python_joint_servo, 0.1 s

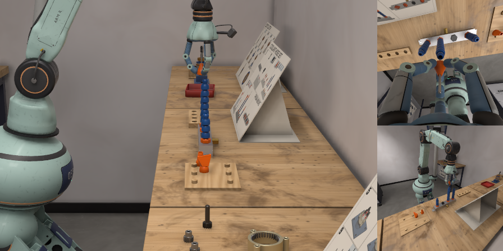R joints -5 9 90 -1 71 136, 458 41 1090, -1 1 -100, -65 -76 0, 19, tips 0 -17 145, 14 8 146, -16 10 145. Torso joints 234. Base. Camera 405 -1854 1410, 1 97 -25, 100 -1 0
arm.servo_j([-0.089, 0.162, 1.579, -0.009, 1.240, 2.371])
arm.gripper.move(0.019)
arm.move_thumb(0.000, -0.017, 0.145)
arm.move_index(0.014, 0.008, 0.146)
arm.move_middle(-0.016, 0.010, 0.145)
torso.move(0.234)
base.move(0.000, 0.000, 0.000)

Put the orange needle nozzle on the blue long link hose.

arm.servo_j([-0.087, 0.169, 1.580, -0.017, 1.215, 2.372])
arm.gripper.move(0.004)
arm.move_thumb(0.000, 0.000, 0.136)
arm.move_index(-0.007, -0.004, 0.132)
arm.move_middle(0.004, -0.002, 0.133)
